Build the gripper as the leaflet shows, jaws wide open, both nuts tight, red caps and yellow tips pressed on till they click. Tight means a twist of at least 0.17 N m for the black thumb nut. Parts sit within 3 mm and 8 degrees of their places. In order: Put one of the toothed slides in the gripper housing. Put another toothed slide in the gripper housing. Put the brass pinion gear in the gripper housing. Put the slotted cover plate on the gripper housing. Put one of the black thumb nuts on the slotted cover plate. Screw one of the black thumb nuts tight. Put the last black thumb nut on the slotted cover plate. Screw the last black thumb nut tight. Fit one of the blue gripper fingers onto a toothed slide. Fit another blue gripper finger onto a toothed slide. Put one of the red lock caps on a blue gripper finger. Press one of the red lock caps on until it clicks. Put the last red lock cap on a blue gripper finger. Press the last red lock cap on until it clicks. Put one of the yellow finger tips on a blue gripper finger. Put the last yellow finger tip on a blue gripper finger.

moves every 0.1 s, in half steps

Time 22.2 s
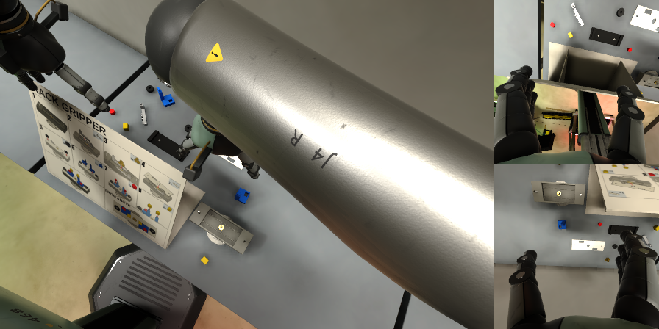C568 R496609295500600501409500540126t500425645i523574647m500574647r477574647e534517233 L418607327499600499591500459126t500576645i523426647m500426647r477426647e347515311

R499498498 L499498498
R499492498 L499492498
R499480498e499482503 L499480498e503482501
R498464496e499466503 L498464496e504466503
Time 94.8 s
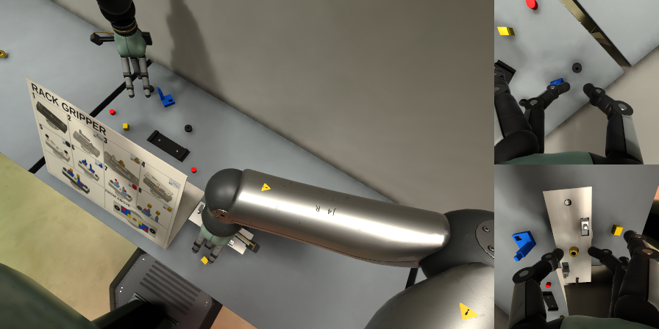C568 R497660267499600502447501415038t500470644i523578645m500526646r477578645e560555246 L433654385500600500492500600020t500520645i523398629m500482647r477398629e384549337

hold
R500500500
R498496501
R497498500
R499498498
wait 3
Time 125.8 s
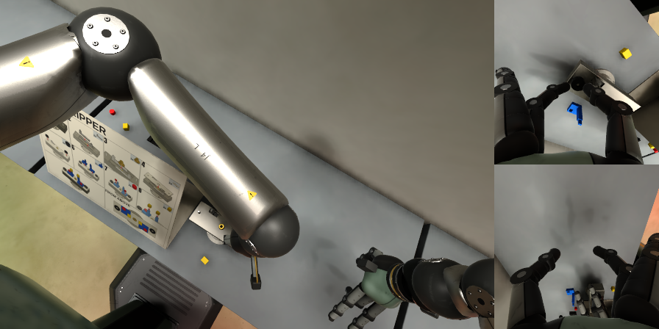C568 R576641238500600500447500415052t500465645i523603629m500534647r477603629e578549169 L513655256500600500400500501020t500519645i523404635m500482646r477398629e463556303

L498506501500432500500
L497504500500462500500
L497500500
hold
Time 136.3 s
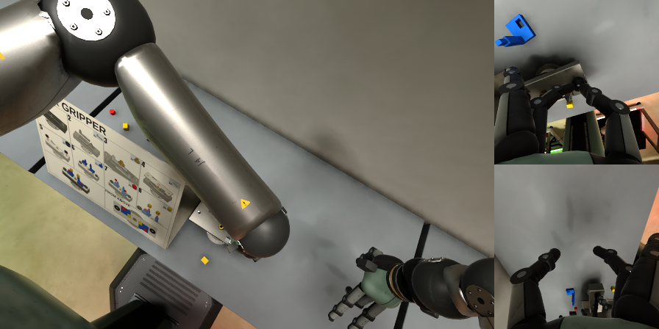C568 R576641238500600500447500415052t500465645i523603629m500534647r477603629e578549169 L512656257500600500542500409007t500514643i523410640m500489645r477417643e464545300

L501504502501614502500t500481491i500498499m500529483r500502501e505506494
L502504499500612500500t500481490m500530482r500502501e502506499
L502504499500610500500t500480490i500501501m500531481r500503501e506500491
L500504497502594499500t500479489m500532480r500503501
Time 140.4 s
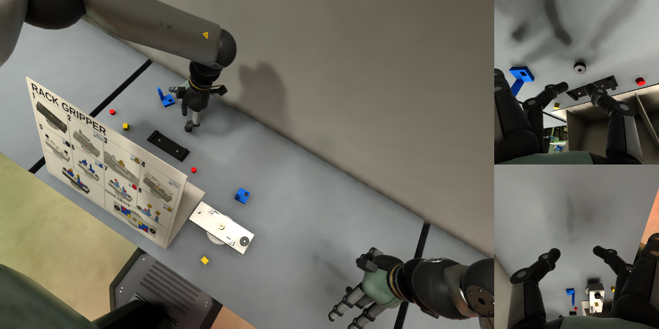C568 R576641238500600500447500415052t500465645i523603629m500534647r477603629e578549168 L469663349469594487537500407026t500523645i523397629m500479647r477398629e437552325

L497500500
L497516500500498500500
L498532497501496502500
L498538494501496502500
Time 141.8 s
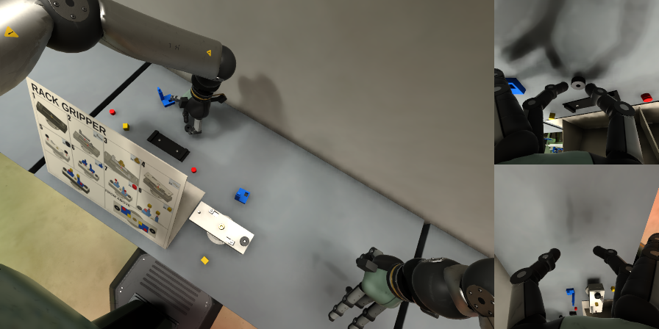C568 R576641238500600500447500415052t500465645i523603629m500534647r477603629e578549168 L469673348469594487540500408025t500522645i523397629m500480647r477398629e439560324

Lt500495500m500505500
Lt500495500m500505500
Lt500499500m500501500
Lt500495498i500502501m500508497r500502501
Li500503503m500509497r500504503
Lt500494498i500505505m500510497r500506505
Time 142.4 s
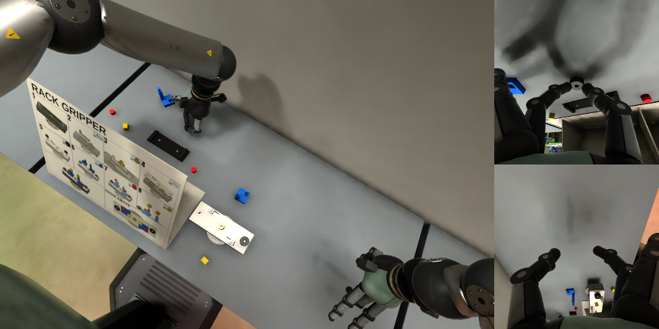C568 R576641238500600500447500415052t500465645i523603629m500534647r477603629e578549168 L469673349469594486541500409014t500517645i523399630m500485646r477400631e440561324

Li500506505
Lt500495498i500504503m500508497r500505504
Lt500495499i500504503m500508497r500506504
Lt500496499i500505503m500508497r500506504
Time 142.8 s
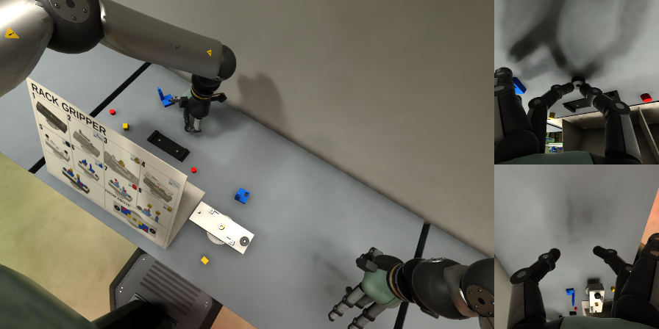C568 R576641238500600500447500415052t500465645i523603629m500534647r477603629e578549168 L469673349469594487541501409007t500514643i523404635m500488645r477406636e440560324

Lt500495498i500506504m500510496r500506504
Lt500494498i500506504m500511496r500506504
Lt500493498i500507504m500512495r500506504
Lt500492497i500507504m500514494r500505503
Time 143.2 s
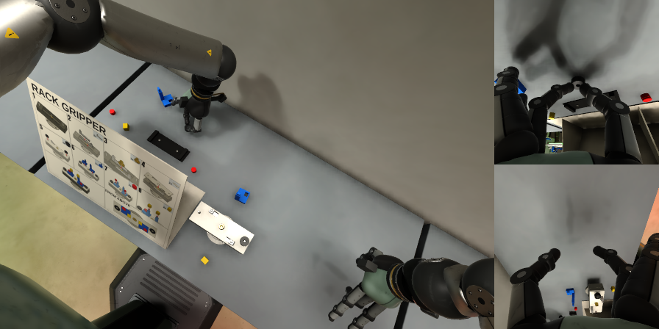C568 R576641238500600500447500415052t500465645i523603629m500534647r477603629e578549168 L469673349469594486541500409007t500514644i523412640m500488646r477413641e440560324

L498498497i500506503m500515493r500504502
L502480489t500491496i500506503m500516492r500504502
L505460476500502500500i500505503r500504502
L517454448500504500500i500504502r500504502
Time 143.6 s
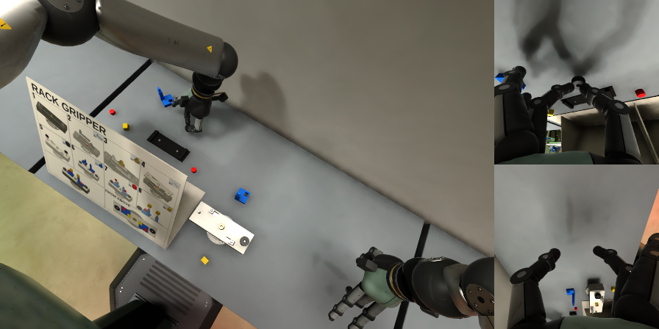C568 R576641238500600500447500415052t500465645i523603629m500534647r477603629e578549168 L470669346468594487540500408007t500514644i523419644m500489645r477418643e439556325

L531458418499506498500
L538464400499508498500
L540468396500508500500i500501501m500515493r500502501
L539470397500506500500
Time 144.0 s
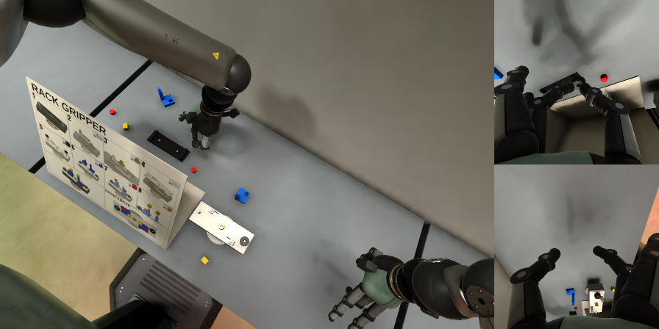C568 R576641238500600500447500415052t500465645i523603629m500534647r477603629e578549168 L478661327468594489535500406007t500514644i523421645m500489645r477421645e441549323

L536472397498506501500
L530472396498508501500
L524470393497508500500
L517468391499508498500e530476470
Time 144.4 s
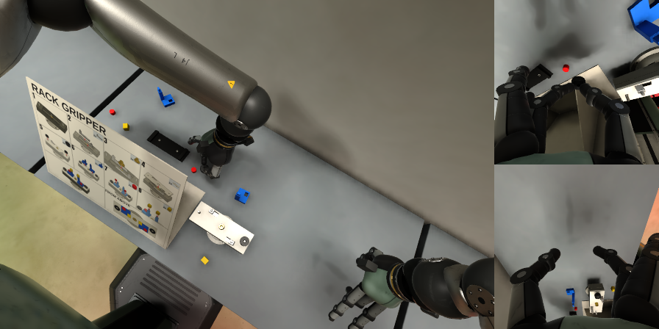C568 R576641238500600500447500415052t500465645i523603629m500534647r477603629e578549168 L485655307467594490530500405007t500514644i523422645m500489645r477422645e447546318

L505470392500508500500e531470468
L495472392498506501500e526478471
L488474402497506500500
L487480428
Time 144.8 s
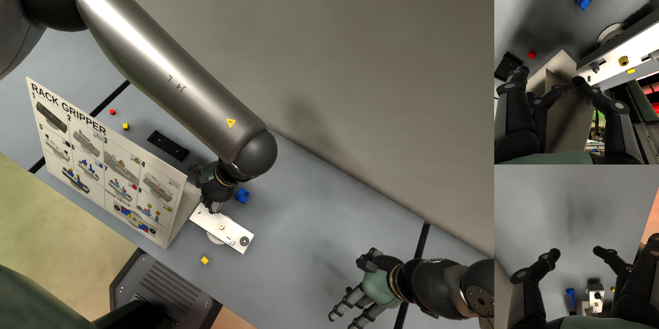C568 R576641238500600500447500415052t500465645i523603629m500534647r477603629e578549169 L486649281467594492524500403007t500514644i523422645m500489645r477422645e452540313

L490486453500504500500
L492494476
L497498492498500501500
hold
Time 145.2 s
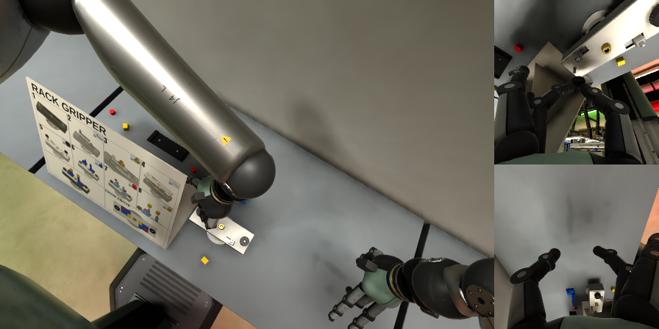C568 R576641238500600500447500415052t500465645i523603629m500534647r477603629e578549169 L485647275466594492523500403007t500514644i523422645m500489645r477422645e453540311

hold
L486514505
L479526508
L483524507499500498500
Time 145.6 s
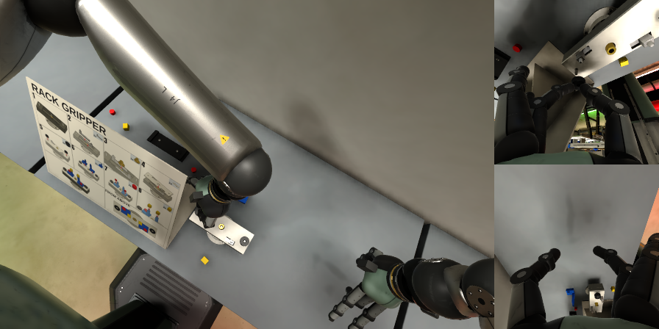C568 R576641238500600500447500415052t500465645i523603629m500534647r477603629e578549169 L483650276466594492523500403007t500514644i523422645m500489645r477422645e452542312

L492514503
L497506500
hold
hold
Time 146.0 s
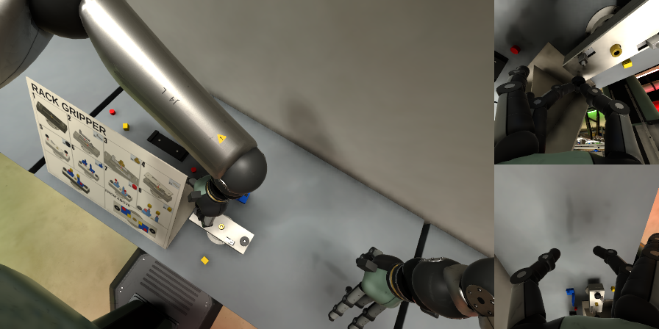C568 R576641238500600500447500415052t500465645i523603629m500534647r477603629e578549169 L483652276467594491523499403007t500514644i523422645m500489645r477422645e452543313

hold
hold
L497500500502500499500
L497504500
L497506500
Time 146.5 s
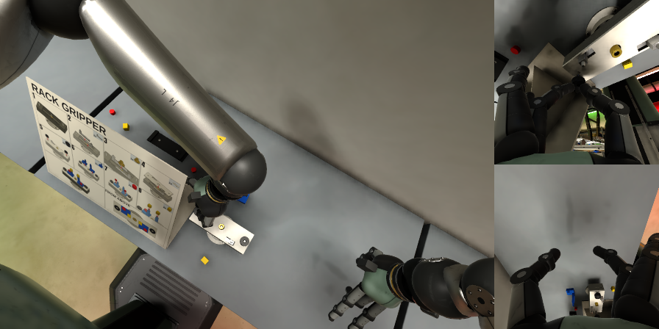C568 R576641238500600500447500415052t500465645i523603629m500534647r477603629e578549169 L483653276467594492523500403007t500514644i523422645m500489645r477422645e452543313

L497506500
L497506500
L497506500
L497506500
